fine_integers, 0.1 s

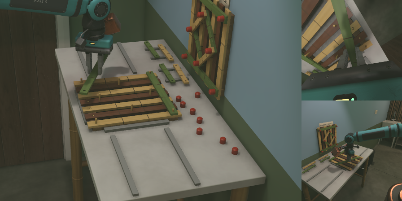R 780 14 84, 0 0 -100, -70 71 0, 23. Camera 56 -1249 853, 52 68 -52, 81 -58 4
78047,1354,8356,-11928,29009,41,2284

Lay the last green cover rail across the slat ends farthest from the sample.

75557,-1356,8344,-14740,27760,-63,0
